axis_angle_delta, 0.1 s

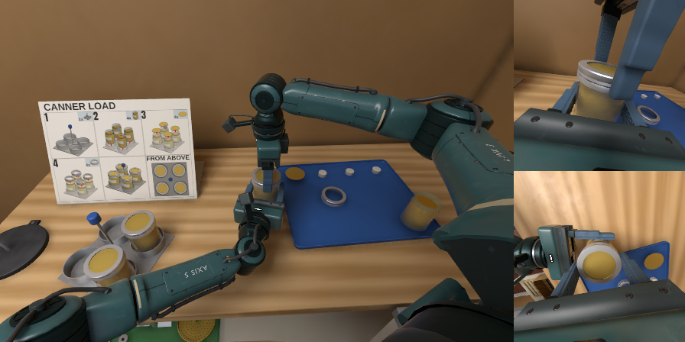R 481 -261 159, 0 0 -100, 90 -44 0, 71. L 493 -271 112, 76 -65 -1, -65 -76 0, 67. Base. Head -27 40. Camera 105 -39 546, 68 -35 -65, -46 -89 0

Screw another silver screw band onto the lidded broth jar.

right position: -0.1 0.0 0.0; rotation: 0.06 0.19 -0.98 2.6; gripper: 6.2
left position: -0.1 0.0 0.1; rotation: 0.00 -1.00 0.04 0.7; gripper: 5.7
base: 0.0 0.0 0.0
head: 0.1 0.0
